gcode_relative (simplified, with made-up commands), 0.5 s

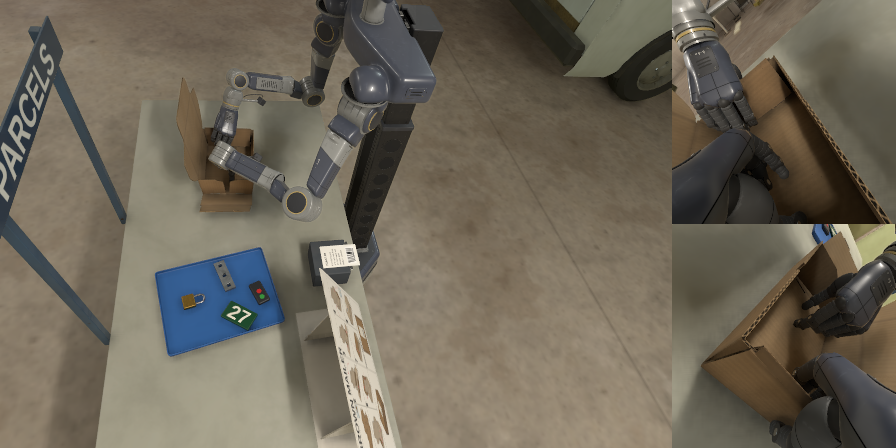R 457 -120 22, 31 -16 -94, 10 99 -13, 14, tips 14 34 123, 20 63 124, 3 63 124, -13 62 121, -28 64 109. L 436 44 17, 0 1 -100, 2 100 1, 25, tips 16 -16 124, 16 -69 124, 7 -43 73, -10 -40 64, -21 -39 58. Base. Camera 408 1045 1117, -22 -55 -80, -97 18 15

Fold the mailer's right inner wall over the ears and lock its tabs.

T1 G91 G1 X3.8 Y-1.2 Z2.3 A9.8 B-9.1 C3.6 S0.0
T2 G91 G1 X-0.3 Y-0.1 Z0.2 A0.0 B0.0 C0.0 S25.5
